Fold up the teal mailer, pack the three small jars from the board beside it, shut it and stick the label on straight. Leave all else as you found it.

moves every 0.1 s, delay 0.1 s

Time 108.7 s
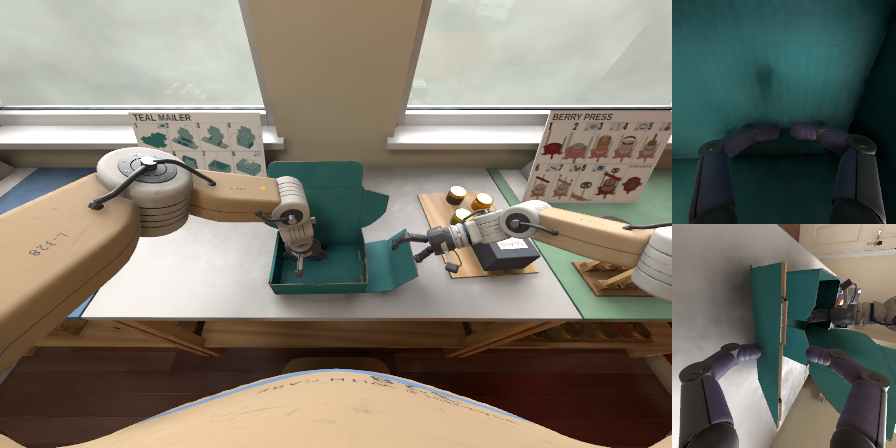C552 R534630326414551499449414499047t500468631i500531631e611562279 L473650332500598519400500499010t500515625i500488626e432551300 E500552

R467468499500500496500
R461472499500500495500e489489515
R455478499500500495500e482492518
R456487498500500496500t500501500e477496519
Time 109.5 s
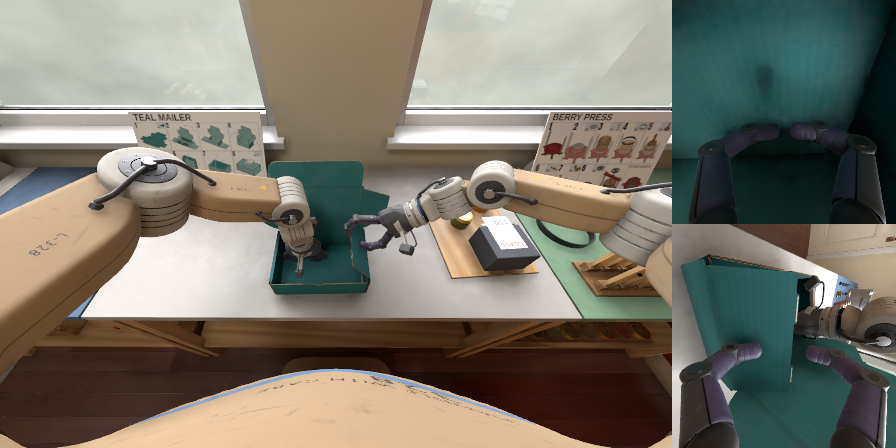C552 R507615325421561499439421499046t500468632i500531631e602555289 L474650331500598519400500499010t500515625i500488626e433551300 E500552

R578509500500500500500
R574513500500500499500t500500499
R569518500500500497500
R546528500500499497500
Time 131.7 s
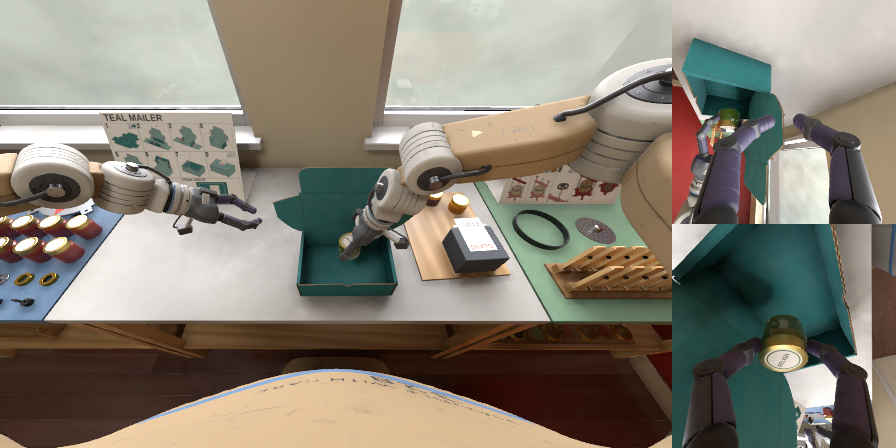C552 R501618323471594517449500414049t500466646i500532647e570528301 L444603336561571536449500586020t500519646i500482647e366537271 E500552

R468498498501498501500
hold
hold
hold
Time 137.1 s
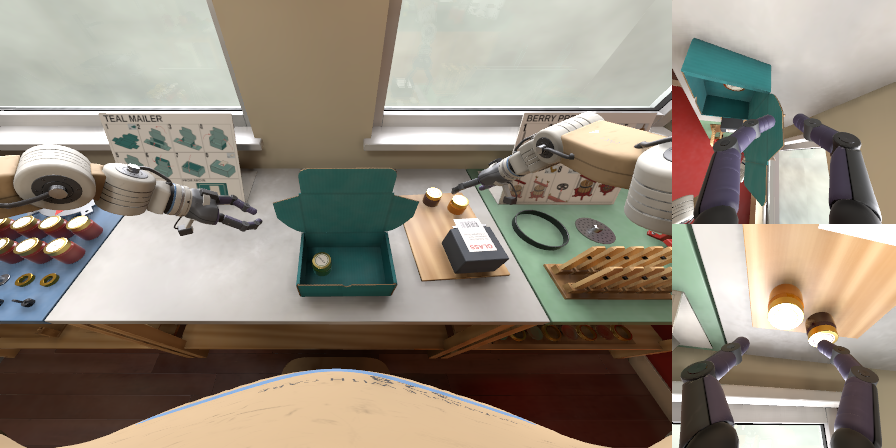C552 R602623379491588546402499481081t500451646i500548647e598542293 L444604336561571536449500586020t500519646i500482647e365537271 E500552

R499500498
hold
hold
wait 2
R498498496
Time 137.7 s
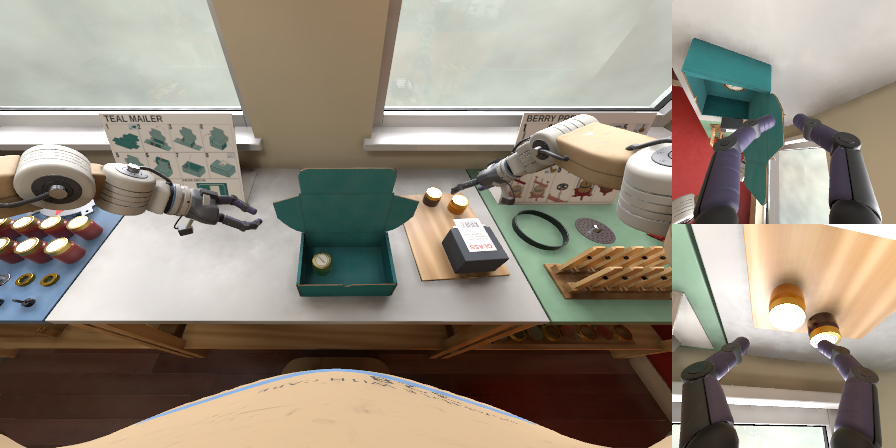C552 R602624380492588546402500482081t500451646i500548647e596543294 L444604336561571536449500586020t500519646i500482647e365537271 E500552

hold
hold
hold
R498514497t500506501i500495500
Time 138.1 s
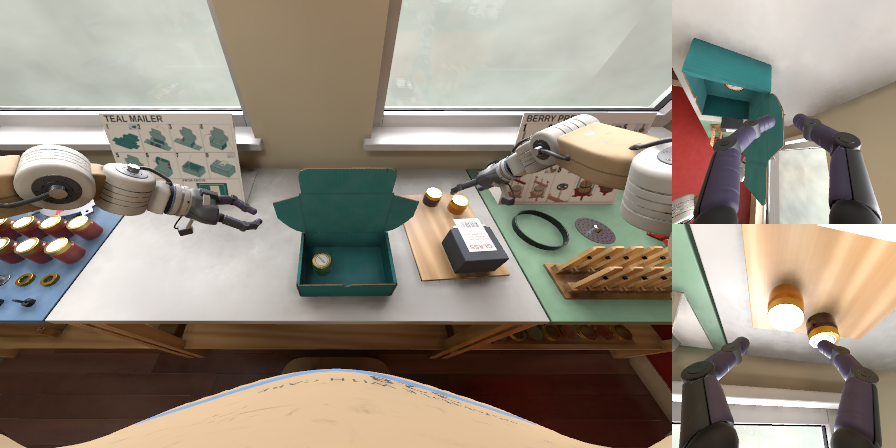C552 R601624379492588546402500482081t500451646i500548647e597543294 L444604336561571536449500586020t500519646i500482647e365537271 E500552

R497529497e485524504
R497532497t500505500i500495500e481530503
R499528497i500495500
R500517498t500503500i500495500
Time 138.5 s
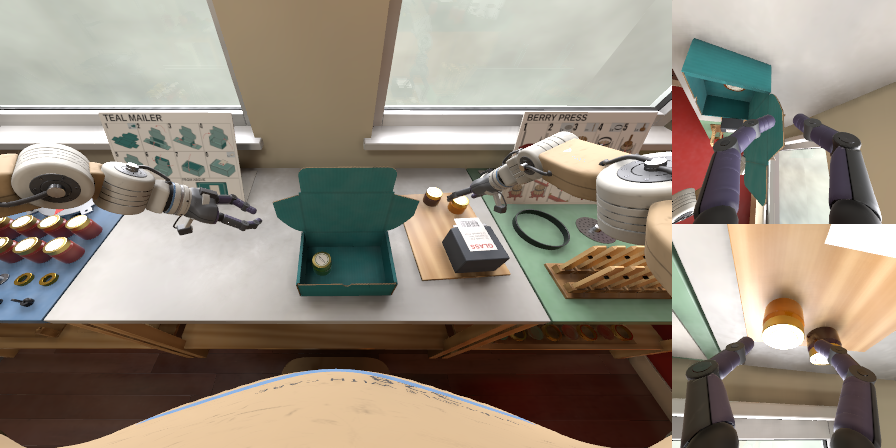C552 R601633379491589546402500482071t500456646i500544647e593550295 L444603336561571536449500586020t500519646i500482647e365537271 E500552

R499507498t500504500i500495500
R499502496t500505500i500495500
Rt500505500i500495500
Rt500505500i500495500
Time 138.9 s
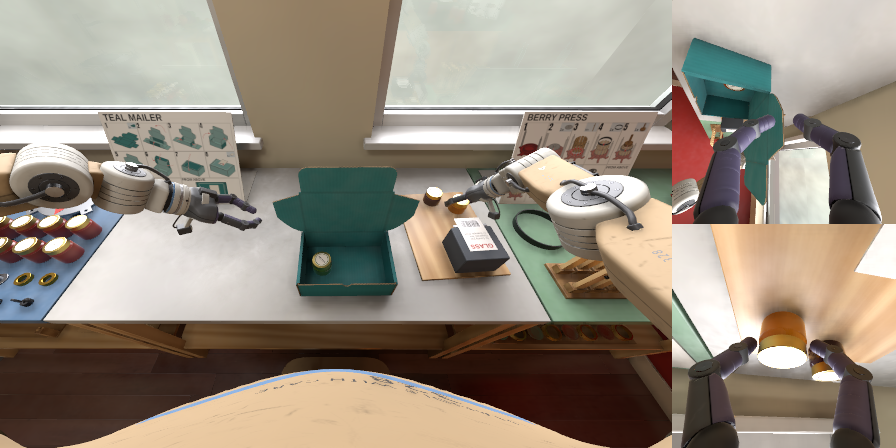C552 R601639380491588546402500482061t500461646i500538647e586558295 L444603336561571536449500586020t500519646i500482647e365537271 E500552

Rt500505500i500495500
Rt500505500i500495500
Rt500501500i500498500
Rt500507499i500489498
Rt500513497i500479495
Rt500517495i500474492
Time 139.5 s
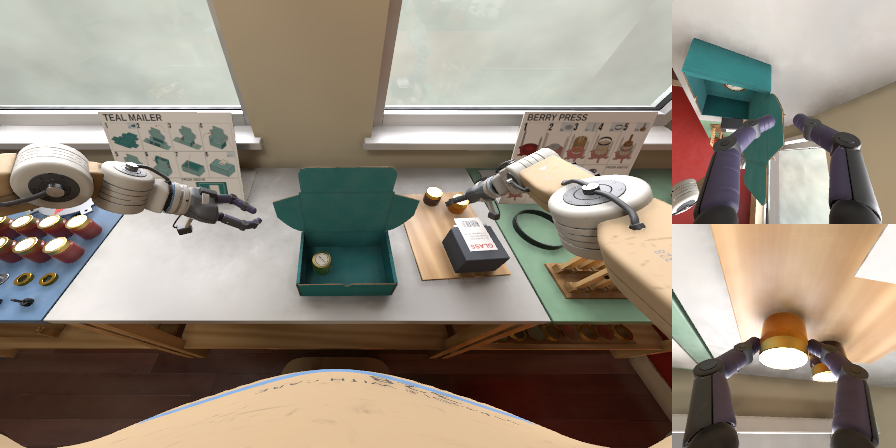C552 R601639380492588546402500482051t500466646i500533647e586558295 L444603336561571536449500586020t500519646i500482647e365537271 E500552

Ri500475493
Rt500518495i500474492
Rt500518496
R499493497e498498501
R500486497e498493503
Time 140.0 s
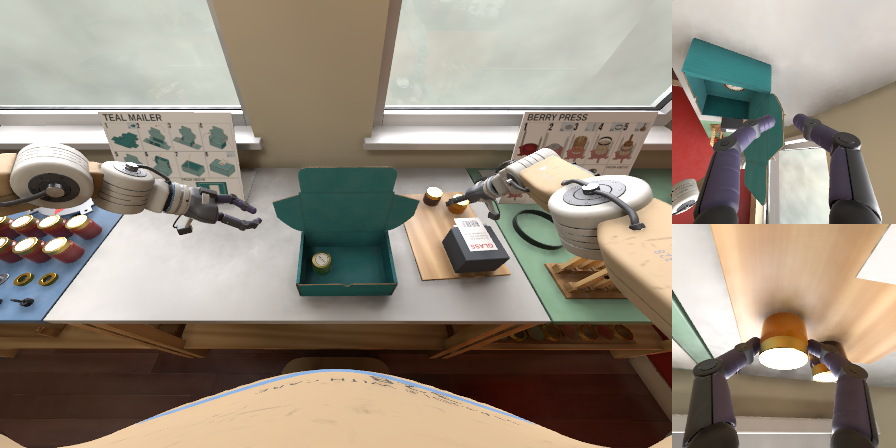C552 R601639379492588546402500482049t500467646i500533646e586558295 L444603336561571536449500586020t500519646i500482647e365537271 E500552

R500475497e503484503
R499463495
R497454494
R490460485500497500500
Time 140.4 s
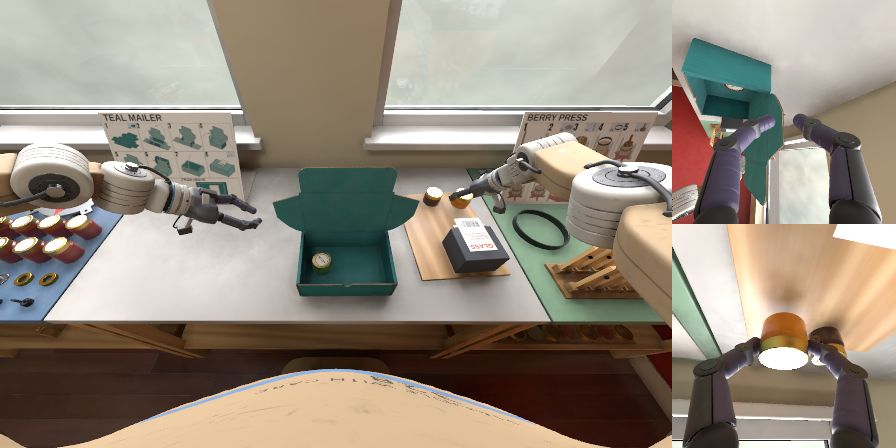C552 R601630380492588546402500483049t500467646i500533646e590550295 L444603336561571536449500586020t500519646i500482647e365537270 E500552

R480473474500494501500
R474479468500492501500
R467488461500490500500
R460496454499487500500
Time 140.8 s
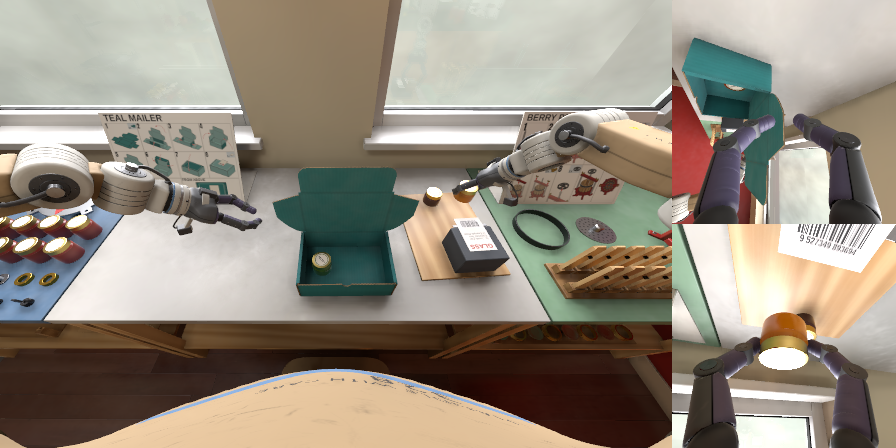C552 R594617371489588546403500475049t500467646i500533646e609542286 L444603336561571536449500586020t500519646i500482647e365537271 E500552

R457500450499486501500
R456500450499487501500
R456502449499487501500
R457501450499486501500
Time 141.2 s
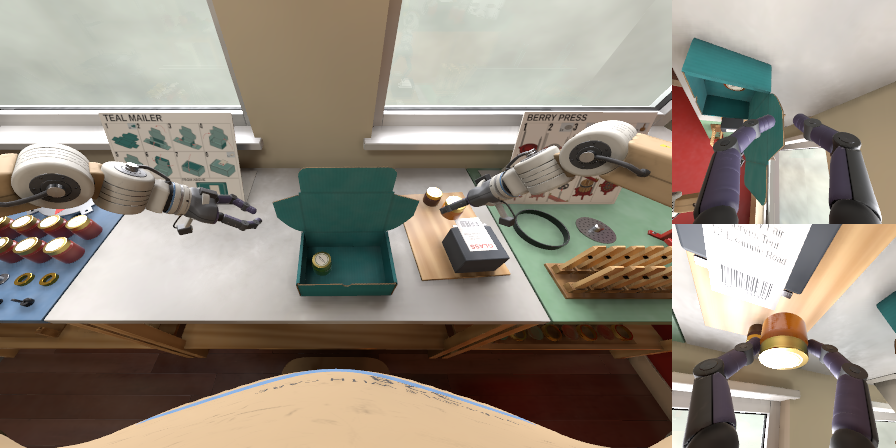C552 R576616352481588544409502458049t500467646i500533646e619543277 L444603336561571536449500586020t500519646i500482647e365537271 E500552

R457501451499486501500
R455502452498487501500
R450502461498487501500
R444501471498486501500
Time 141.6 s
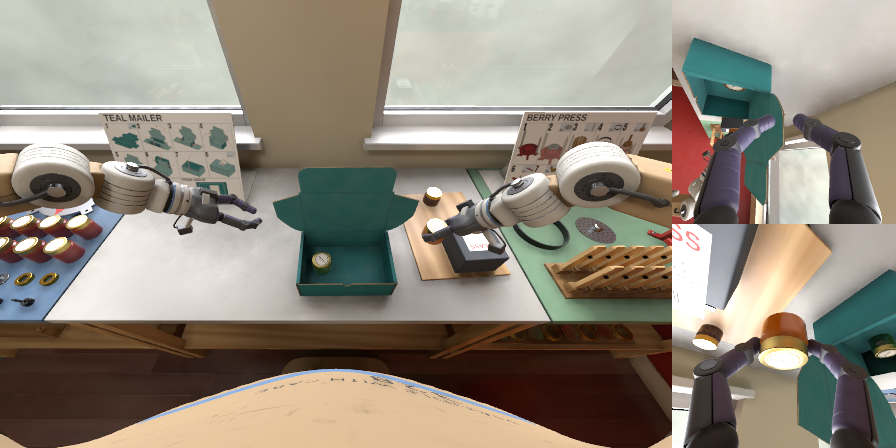C552 R558616331473588539420502441049t500467646i500533646e621545275 L444603336561571536449500586020t500519646i500482647e365537271 E500552

R438501483499486501500
R437501493499487501500
R435500497499487501500
R437499497500487500500
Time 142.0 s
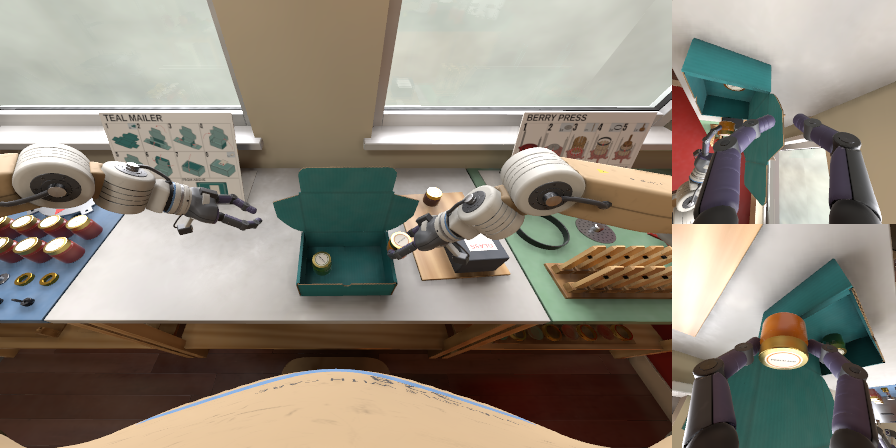C552 R532617324465588532433500426049t500467646i500533646e607548287 L444603336561571536449500586020t500519646i500482647e365537271 E500552

R438499497500487500500
R441499497500488501500
R465499498500493501500
R488499498
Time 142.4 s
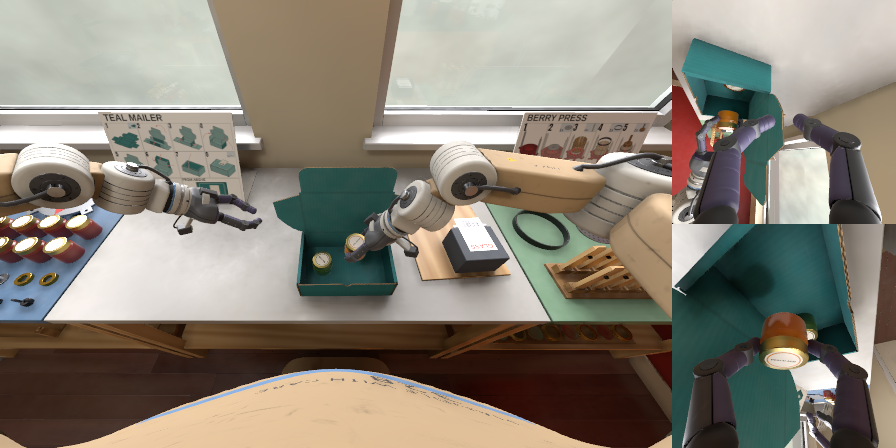C552 R505618323460588524448500414049t500467646i500533646e586550297 L444603336561571536449500586020t500519646i500482647e366537271 E500552

hold
hold
hold
hold
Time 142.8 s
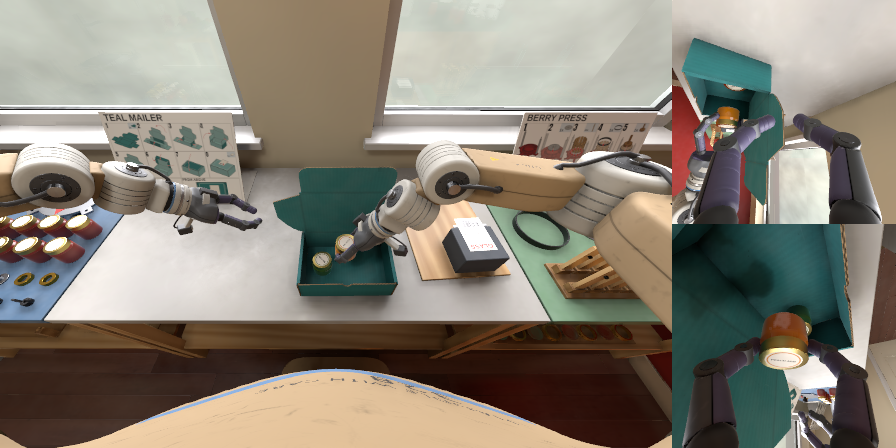C552 R502618323459588523450500413049t500467646i500533646e583550298 L445603336561571536449500586020t500519646i500482647e366537271 E500552

R501498500
R503498501
hold
hold
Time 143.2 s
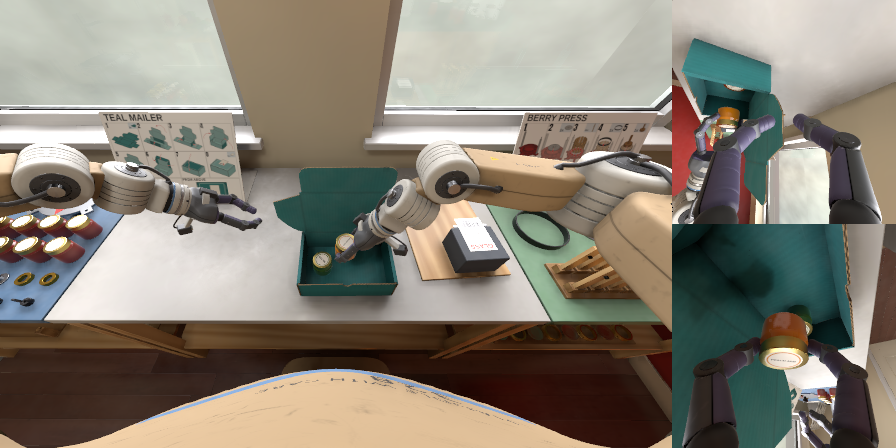C552 R502618323459588523450500413049t500467646i500533646e583550298 L444603336561571536449500586020t500519646i500482647e366537271 E500552

hold
R500518498
R499537498500499500500
R500541499
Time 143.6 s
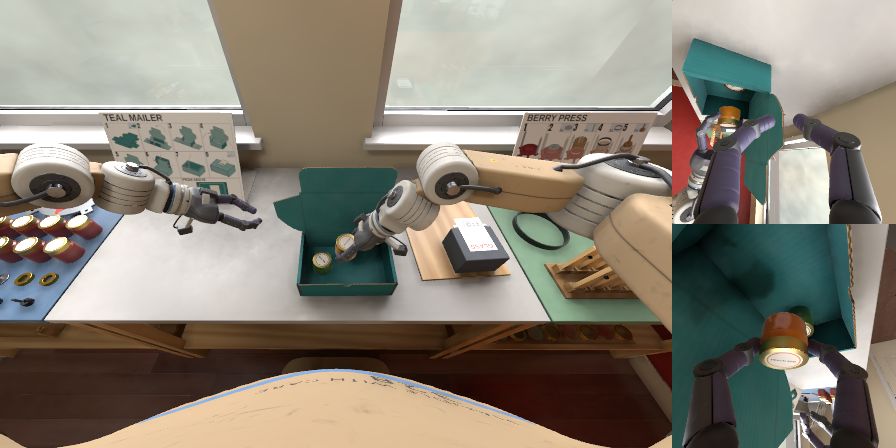C552 R502621323459588523450500413049t500467646i500533646e583552298 L444603336561571536449500586020t500519646i500482647e366537271 E500552

R501536499
R502529498501500500500
R501518499
R501509499
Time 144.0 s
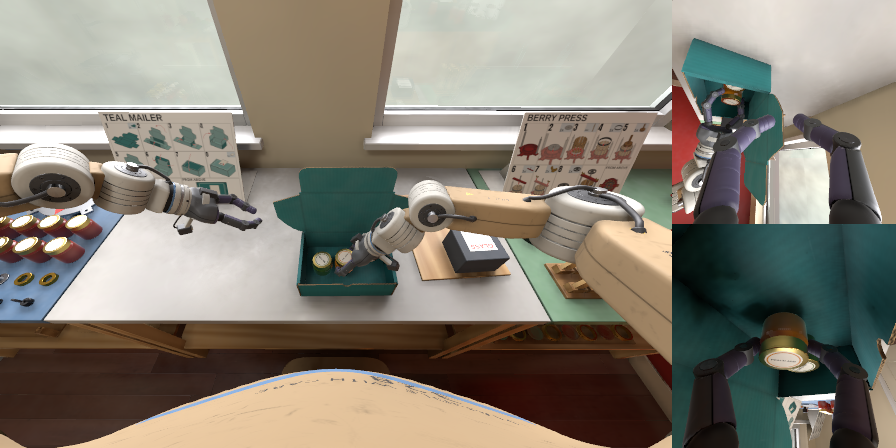C552 R501638323459588523451500413049t500467646i500533646e582562295 L444603336561571536449500586020t500519646i500482647e366537271 E500552

R501505498
hold
hold
hold
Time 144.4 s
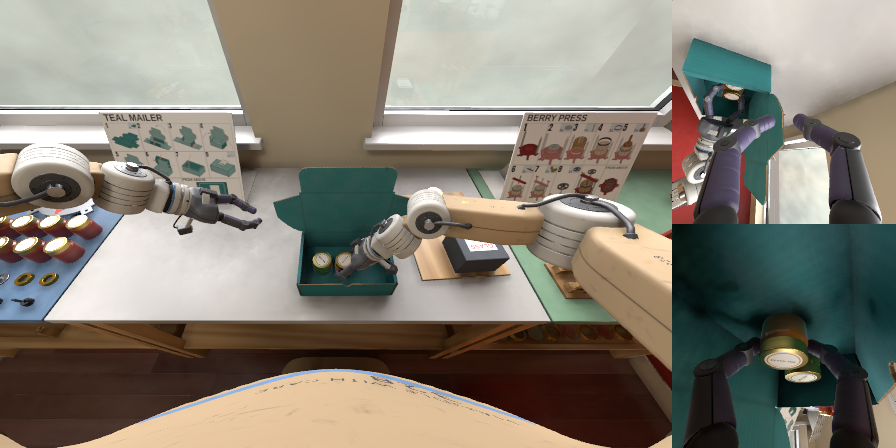C552 R501641323459588523451500413050t500467646i500533646e582564294 L444603336561571536449500586020t500519646i500482647e366537271 E500552

R501501499t500509498i500486497
Rt500499500i500499500
R502501499t500498500i500502500
Rt500496500i500504500
Rt500490500i500510500
R500495499t500486500i500516500
R500472499t500490500i500512500
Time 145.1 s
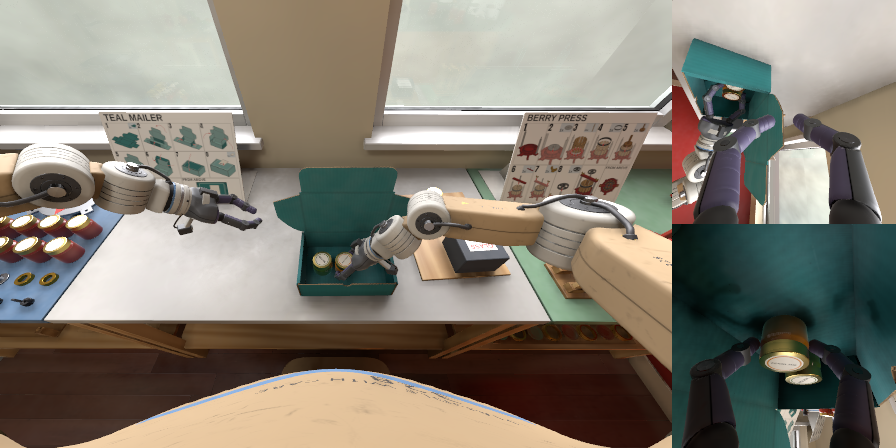C552 R502641323459588523451500413060t500461646i500538647e582564294 L444603336561571536449500586020t500519646i500482647e366537271 E500552

R502449499i500506500
R511445498500503500500i500501500
R523450497500506500500e520469503
R540470496501510500500e533479494
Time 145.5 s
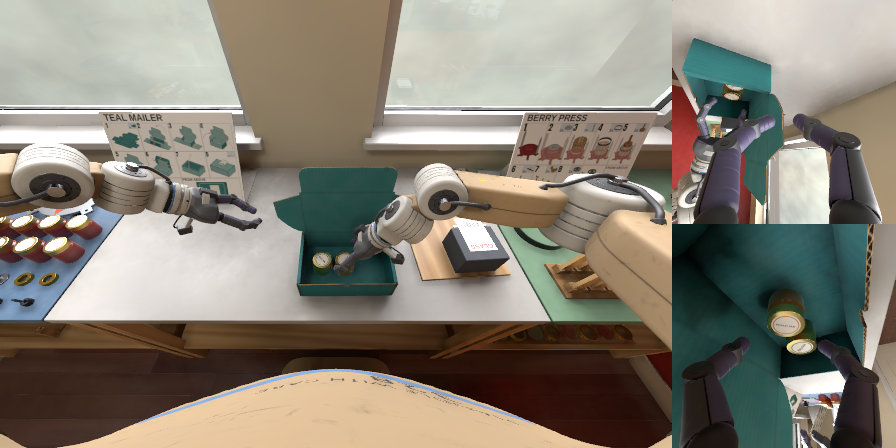C552 R503625323459588524449500414081t500452646i500549647e585555296 L444603336561571536449500586020t500519646i500482647e366537271 E500552

R554487495501514501500
R559497494501516501500
R559499494501516501500
R559499494502515501500
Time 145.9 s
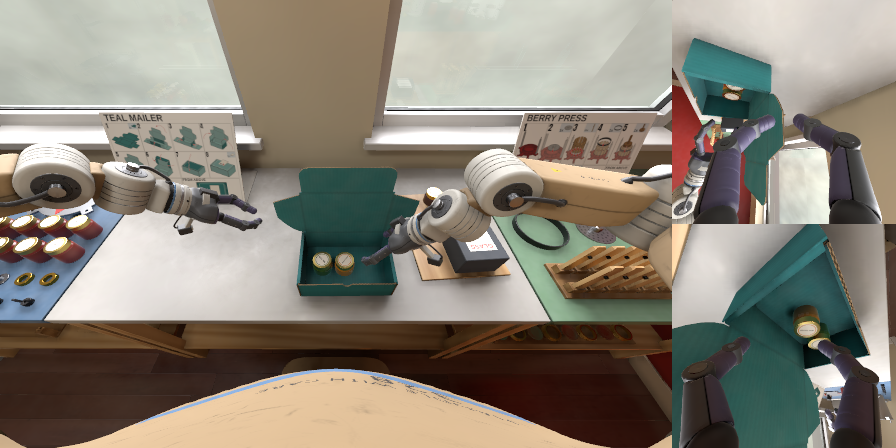C552 R524617322464587533434501425081t500452646i500549647e602550290 L444603336561571536449500586020t500519646i500482647e366537271 E500552

R558499495502516500500
R559499499502517500500
R555499508502517501500
R543498525502517501500
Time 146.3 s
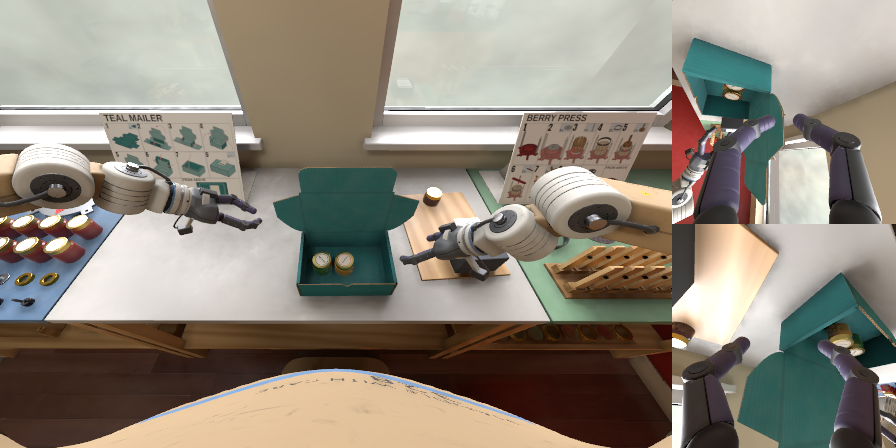C552 R549617321472586544418502443081t500451646i500549647e620549275 L444603336561571536449500586020t500519646i500482647e365537271 E500552

R530498542501517500500e498496505
R521497552501516500500e487497518
R518497555502516501500e483498521
R516497554503516501500e481500522
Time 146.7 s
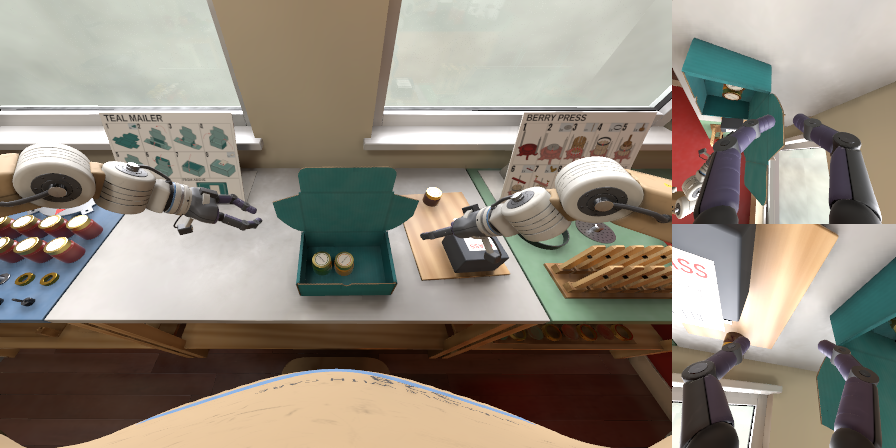C552 R565617338483584551406502466081t500451646i500549647e622548273 L444603336561571536449500586020t500519646i500482647e365537271 E500552

R517496554503516500500e475503525
R516496555503516500500e472503526
R516496556503516500500e467500528
R516496555502516500500
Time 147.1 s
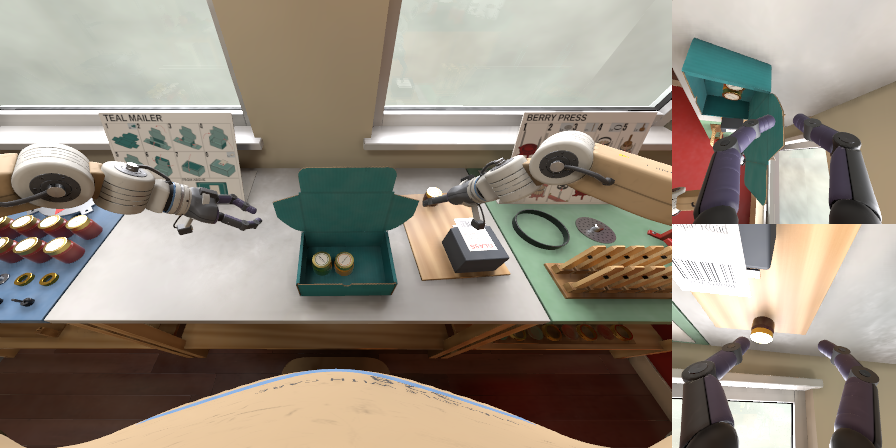C552 R573616362495583556401501489081t500451646i500549647e613548283 L444603336561571536449500586020t500519646i500482647e365537271 E500552

R515499553502516500500
R512511543503513500500
R508521530503509500500
R504517516502505500500
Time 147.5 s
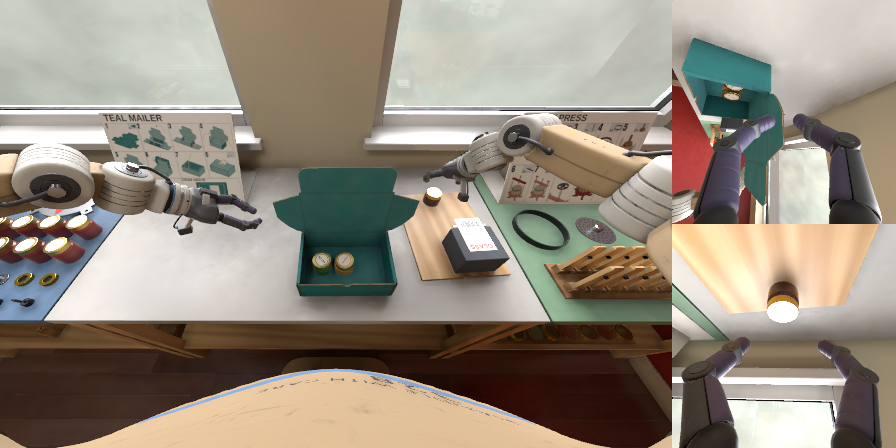C552 R581618384507582557401500512081t500451646i500549647e596549293 L444603336561571536449500586020t500519646i500482647e365537271 E500552

R501507506
R499501500
hold
hold
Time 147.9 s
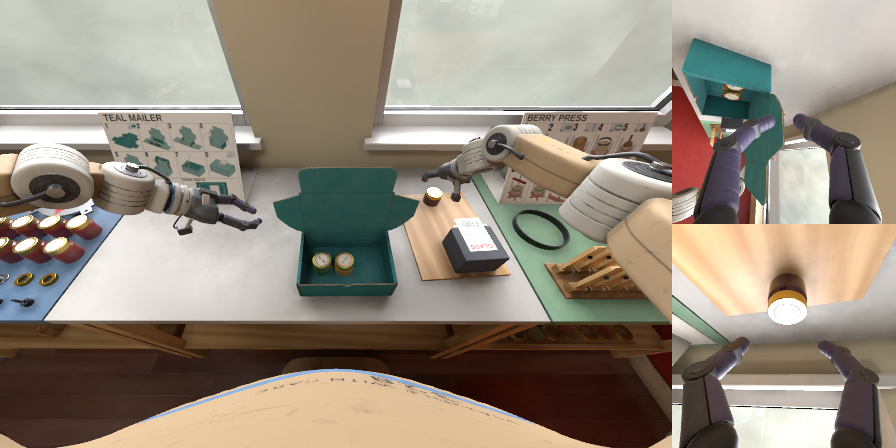C552 R582623389509581558401500516081t500451646i500549647e588551296 L444603336561571536449500586020t500519646i500482647e365537271 E500552

hold
hold
hold
R499498496
hold
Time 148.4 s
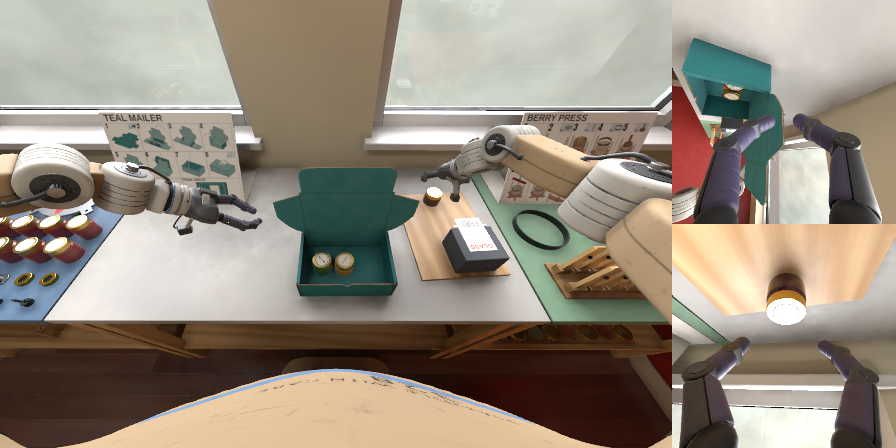C552 R582623390509581558401500516081t500451646i500549647e588551296 L444603336561571536449500586020t500519646i500482647e365537271 E500552

R500498497500501500500
hold
hold
R500514496t500505500i500495500
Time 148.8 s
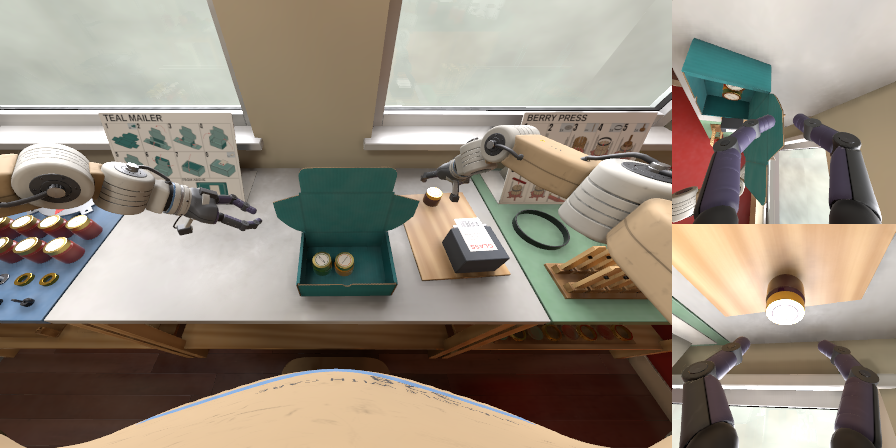C552 R581623389510581558401500517081t500451646i500549647e588551296 L444603336561571536449500586020t500519646i500482647e365537271 E500552

R499529495
R499532495i500495500
R500526497t500502500i500495500
R500518497t500504500i500495500
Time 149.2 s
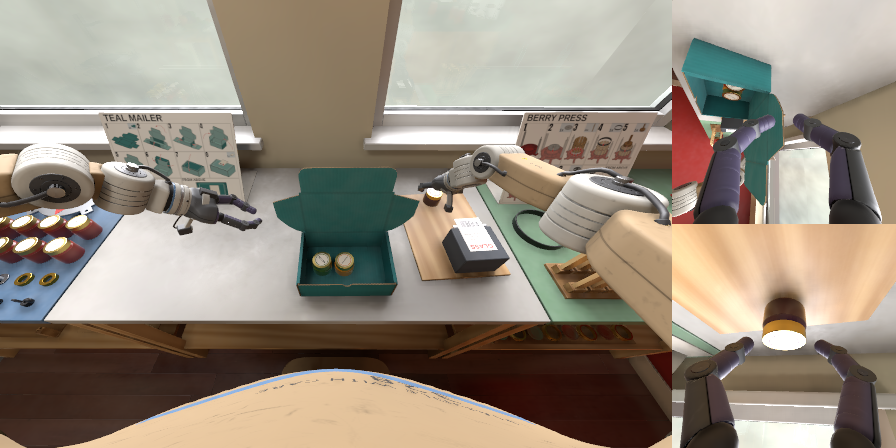C552 R581635388510581558401500517071t500456646i500544647e584557296 L444603336561571536449500586020t500519646i500482647e365537271 E500552

R500509497t500504500i500495500
Rt500505500i500495500
Rt500505500i500495500
R500498496t500505500i500495500
